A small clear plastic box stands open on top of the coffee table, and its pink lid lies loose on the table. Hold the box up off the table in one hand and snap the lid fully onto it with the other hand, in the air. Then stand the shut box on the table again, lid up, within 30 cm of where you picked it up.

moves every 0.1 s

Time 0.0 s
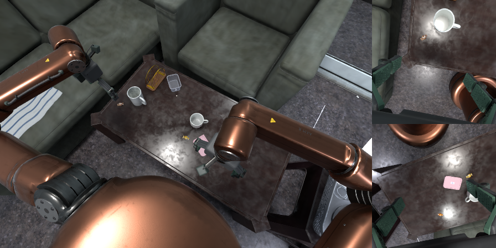C569 R525657277500600500419500559138e607600248 L408667356500600500581500441138e347613290

L500500500500500500497
R501501502500502502500 L504503502501501498500
R503502506500504504495 L509509507503502495491
R506504512500509508500 L517517513505504491500
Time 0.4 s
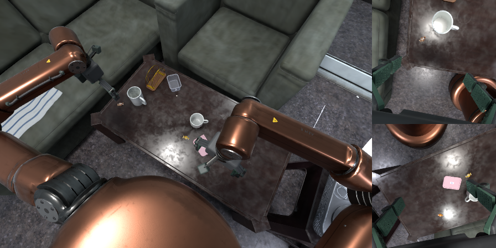C569 R525657277498600500420499560138e607601248 L409668356502600501580499441138e347614290

R508506518500512511492 L525524519508506486485
R510508522500515514500 L531530524510508483500
R511509525500517515497 L535534527511509481489
R512510526500519516500 L540534530511510482500
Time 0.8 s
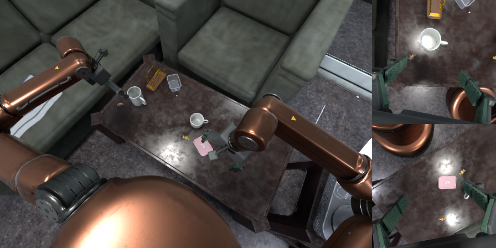C569 R529660285483598501433487573126e613607241 L419678364521597510574491433119e348621289

R512511527500519516497 L547531533509512485500
R512510528500519517500 L554525534506513492500
R512510527500519516500 L559517534503515501500
R512509525500517515496 L556509531501514506500e538461567
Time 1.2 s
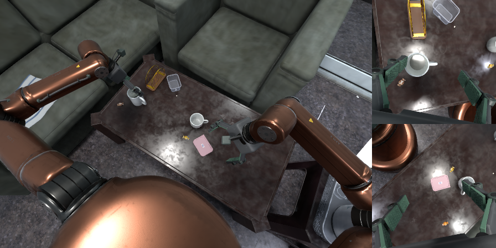C569 R532663294466594506453478586123e617616233 L436687375530595510562489422119e354624300

R510507521500514513500 L547503527500512508500e540457561
R508506517500512511500 L537501523500510508500e537469549
R507504515501511510497 L532500522500509507500e535493540
R507506515500511509500 L532501522500509507500e537522536
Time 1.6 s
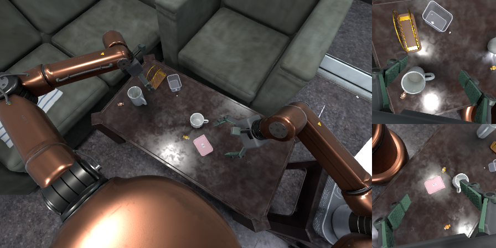C569 R535666300456589511469473591117e619622228 L449688383522597506553494415119e366614319

R508507517500512510500 L537503524500510508500e544545535
R508506519500513511497 L542502524499511509500e555556536
R509507521501515513500 L549502526499513510500e569551540
R511509524500516515496 L557504530499514512500
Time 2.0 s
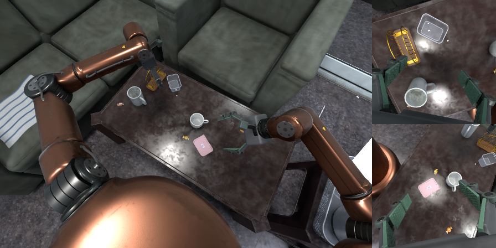C569 R538668306447583518486470595113e620627223 L462689391513599502542496409119e382629330

R512510526500518516500 L558510532499515512500
R512509527500519516496 L555519533499514512500
R512509528500519517500 L541535529500510509500
R513509528500519517497 L526550524
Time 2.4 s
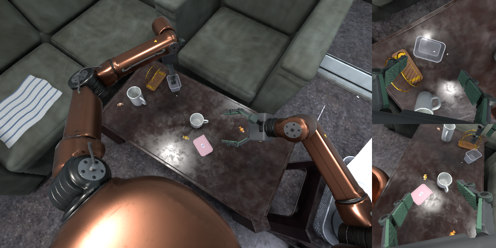C569 R541671315437572529511471595105e620635218 L479696401501600499529498404119e409637341

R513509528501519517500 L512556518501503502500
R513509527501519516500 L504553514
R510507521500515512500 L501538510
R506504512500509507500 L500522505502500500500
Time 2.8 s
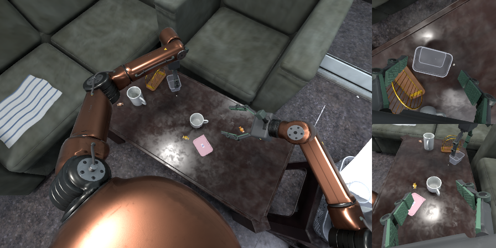C569 R545674323433562541533475591103e618644214 L481712405500600499527499404119e419643341

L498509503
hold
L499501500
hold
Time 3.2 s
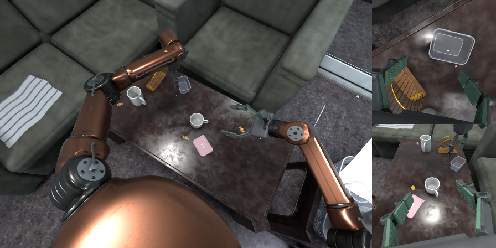C569 R546674323433561543536475590103e618645213 L481713406500600500527500404119e419644341

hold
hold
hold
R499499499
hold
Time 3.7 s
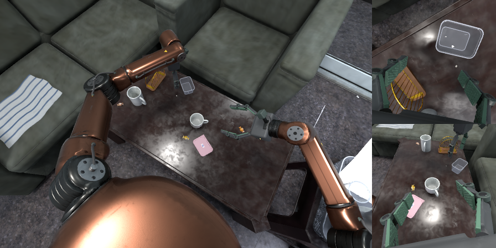C569 R546674323433561543536475590103e618645213 L481713406500600500527500404119e419644341

hold
hold
R502501503500503502500 L509500498500499500500
R504502508500506505495 L519500495
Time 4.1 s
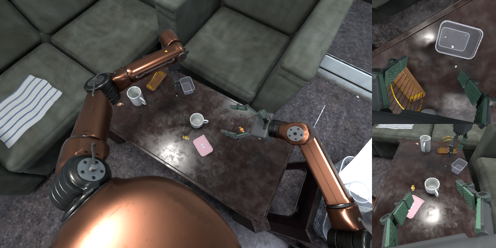C569 R546674323433560543536475590103e618645213 L481713406500600500528500404119e419644341

R507505514500509509500 L533500491500498500500
R509506519500512511493 L542500489500498500500
R510507522500515513500 L545500488500498500500
R511508523500516514500 L542500490500498500500
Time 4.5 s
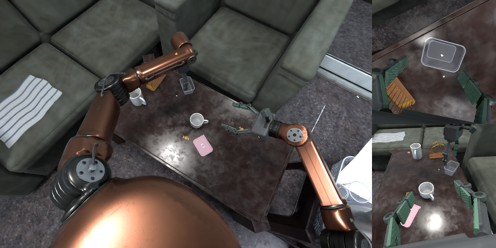C569 R548676330433552553551481584096e616650212 L495713402500600500530500405119e427646341

R508505517500512511500 L529500493
R505503510 L516500496
hold
R500500501 L502499499
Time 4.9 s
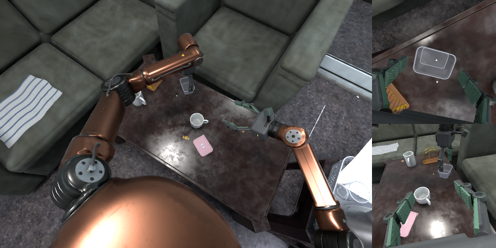C569 R550677333433547558559486579096e614655211 L500714401500600500531500405119e433647342

hold
hold
hold
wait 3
R501501503500503502500 L499506500
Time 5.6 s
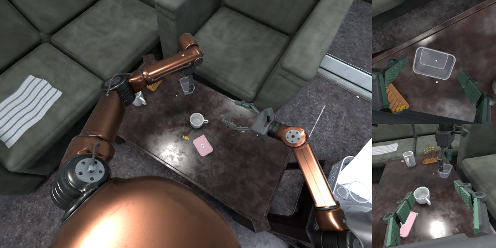C569 R550677333433547558559486579096e613655210 L500714401500600500531500405119e433647342

R503502507500505504496 L499513500
R506504512500509507500 L500519499
R508505516500511509494 L500520499500500500470
R509506518500513511500 L499514499
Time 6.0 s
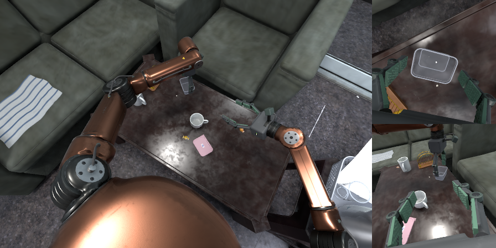C569 R552678337436542564567491573090e612657210 L500719401500600500531500405117e434649341

R509506519500513512500 L500508499
R508506517500512510500
R507505513500510508500
R504502508
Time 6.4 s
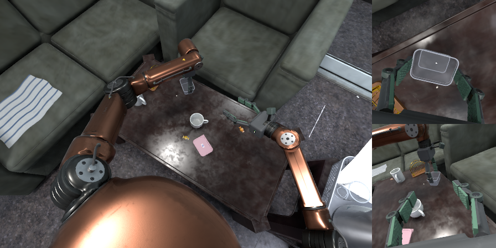C569 R554680343440535572576499564089e608663209 L500720401500600500531500405095e434650340

hold
hold
hold
R500500500 L500501500500500500497
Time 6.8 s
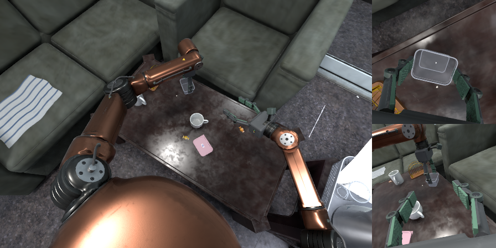C569 R555681343441535573578500563089e608664209 L500720401500600500531500405091e434649341

hold
hold
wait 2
L501490499
L502477498
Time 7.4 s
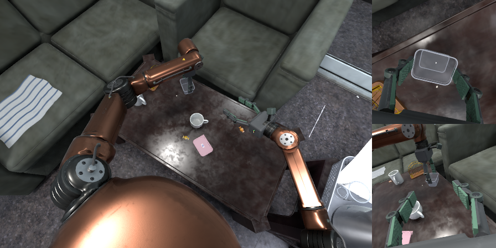C569 R555681343441535573578500563089e608664209 L500720401500600500531500405090e434649340

L504458496
L506444494
L508436492e496474510
L512434488498498499500
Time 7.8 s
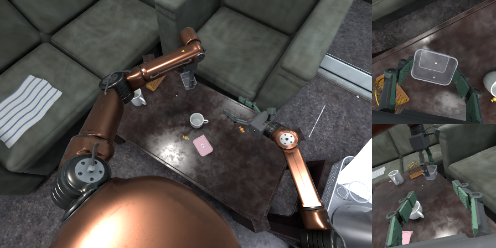C569 R555681343441535573578500563089e608664209 L503702399500600500531500405090e432644343

L523442478494494497500
L535455467490489495500e515484507
L545471458486485494500e518489505
R499500501 L549481453485483493500e519496502
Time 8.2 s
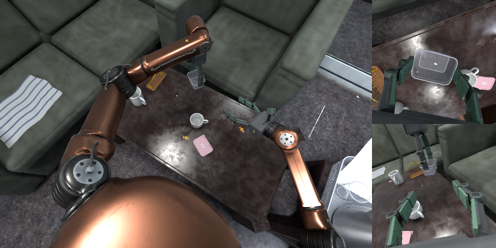C569 R555681343441535573578500563089e607664209 L514688389506599491542489410090e435638345

R495501506 L550486451484482492500
R489505513 L549489452485483492500
R482510521 L544491458486485492500
R476513528 L535493466488487494500
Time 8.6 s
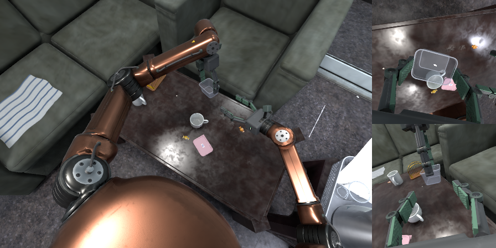C569 R551683348441535573577500563089e605665213 L529685374518596477556471422090e442641344

R473515533 L523495478
R471515535
R471516536500501500500
R471516535
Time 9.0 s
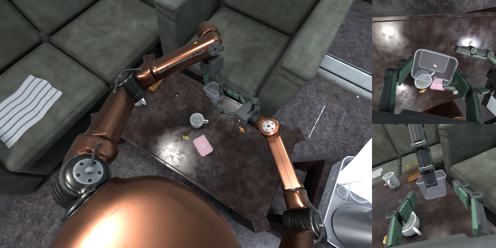C569 R543687358440534573577500563089e597667224 L533684370521594474559466427090e444642343

R474514530 L500499500499500499500
R480511524
R488507515
hold
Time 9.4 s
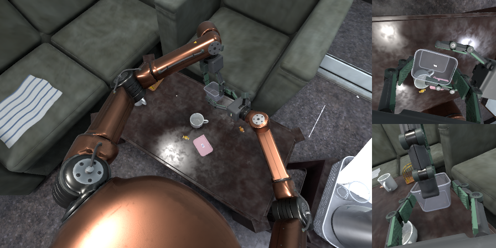C569 R536692367441534573578500563090e590668232 L533684370522594473559465427090e444643343

R498501502
hold
hold
hold
R500499500500500500460
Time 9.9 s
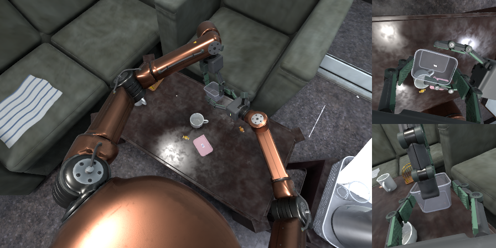C569 R536692367441534573578500563089e589668233 L533684370522594473559465427090e444643343

R500499500500500500460
R500499500500500500460
R499500500500500500460
R499500500500500500460
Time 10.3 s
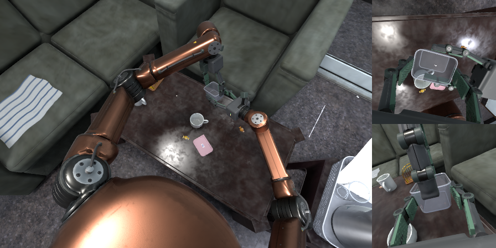C569 R536692367441534573578500563066e589668233 L533684370522594473559465427090e444643343

R500500500500500500461
hold
hold
L500499499501500500506
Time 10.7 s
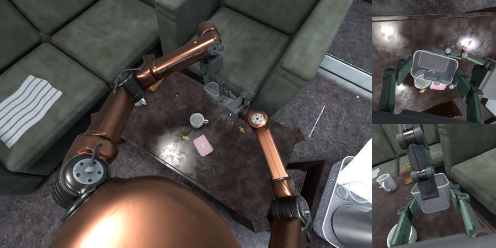C569 R536692367441534573578500563058e589668233 L533684370521594473559465427093e444643343

R499500499 L500499499501500500504
L500499499501500500521
hold
hold
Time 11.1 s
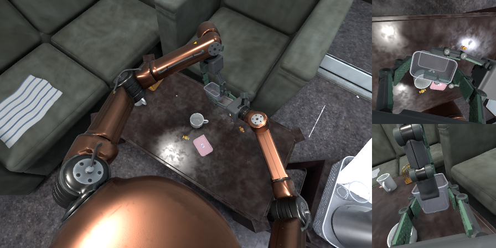C569 R536692367441534573578500563055e589668233 L533684370521594473559466427105e444643343

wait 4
L500499500
hold
hold
L498489502
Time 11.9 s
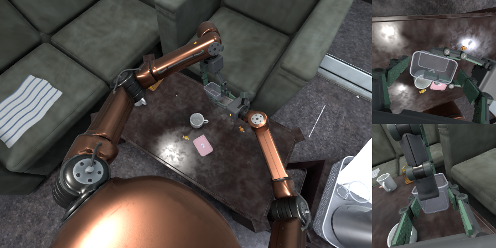C569 R536692367441534573578500563055e589668233 L533684370521594474559466427114e444643343

L495479505500499500500e495484506
L490466505500496501500e489475510
L486461501500493502496e481468512
L485469490500487503500e475477508
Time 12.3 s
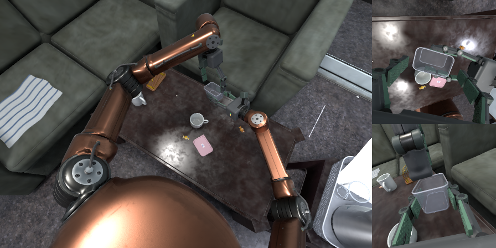C569 R536692367441534573578500563055e589668233 L531676371522594475562467429114e441636346

L484482479500482505493e472489503
L485493471501478506500
L485498469501477506496
L485499468501476506500
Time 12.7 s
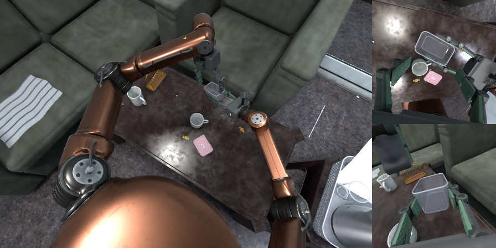C569 R536692367441534573578500563055e589668233 L527672365521596480576471442106e432634346

L485499468500476506497
L485499467500476506500
L485500467500476507497e483496499
L485500467500476507500e485493500
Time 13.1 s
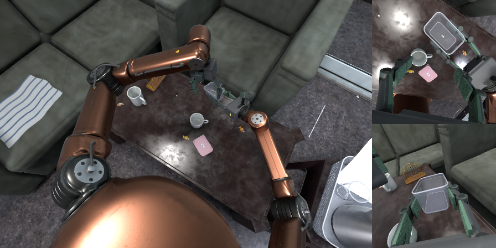C569 R536692367441534573578500563055e589668233 L521671354519597487592478467098e425635345

L487502466500476507500e489493500
L491506465500476507500e493490502
L496512463501477506500e500492502
L500516461501476506500
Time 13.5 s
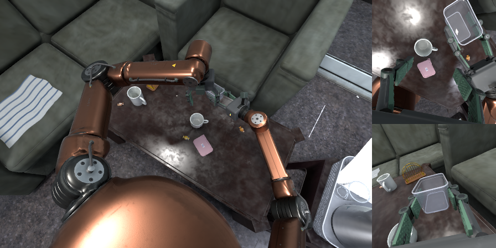C569 R536692367441534573578500563055e589668233 L518673343514599493599485493098e422632346

L504519459501476506500
L505521458500476506500e520504502
L507522458500476507500e522502503
L506522459501476507500
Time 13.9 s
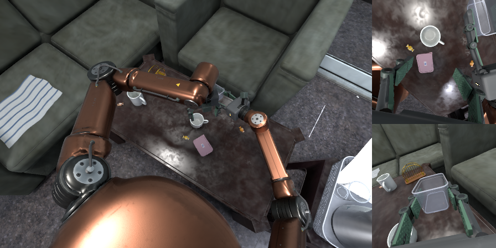C569 R535692367441534573578500563055e589668233 L519680329508600497598492520098e428633346

L506523458501476506500
L505529459501478506500
L505537462501480505500
L503549471500486504500
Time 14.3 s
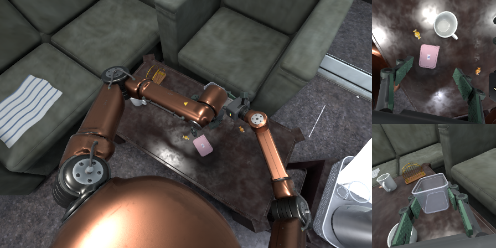C569 R536692367441535573578500563055e589668233 L521689316502600500590499544098e437640345

L501560480
R500499500 L499566487
L499567490
L499559492
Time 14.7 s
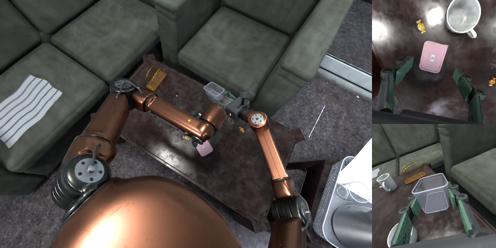C569 R536692367441535573578500563055e589668233 L522706311499600499587501550098e438651340

L499548494e492528484
L499531496
L499516498501500499500
hold
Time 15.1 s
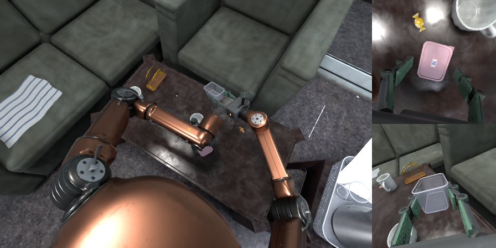C569 R536692367441535573578500563055e589668233 L521721309499600500587501550098e436658335

hold
hold
hold
L500507499
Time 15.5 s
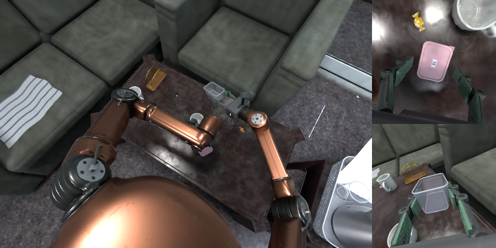C569 R536692367441534573578500563055e589668233 L521722309500600500587500550098e436659335

L501514499
L501518499
L500516500
L500510500
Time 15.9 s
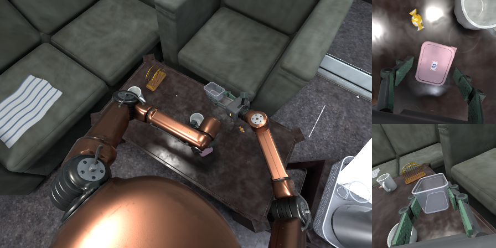C569 R536692367441534573578500563055e589668233 L522727309500600500587500550098e436661334

L500505500
hold
L500501500500500500462
hold
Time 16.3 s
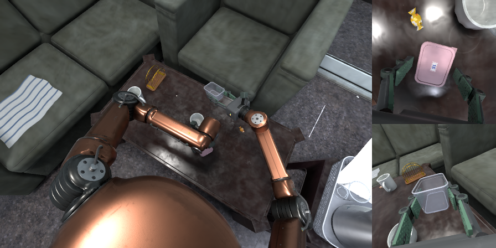C569 R536692367441534573578500563055e589668233 L522728309500600500587500550096e436662333

hold
hold
hold
hold
